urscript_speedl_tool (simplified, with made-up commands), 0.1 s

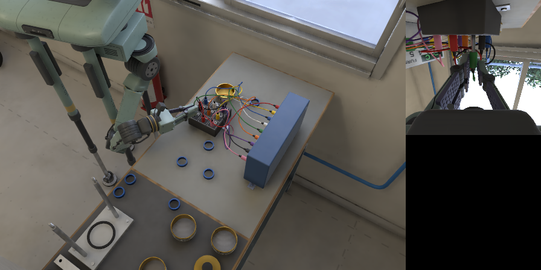R -70 965 792, 85 14 51, -52 0 86, 12. Base. Camera 1963, -2 82 57, 100 3 0

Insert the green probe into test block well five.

speedl(in_tool([0.079, 0.001, 0.011, 0.00, 0.03, -0.01]), a=5)
rq_move(254)
set_base([0.000, 0.000, 0.00])
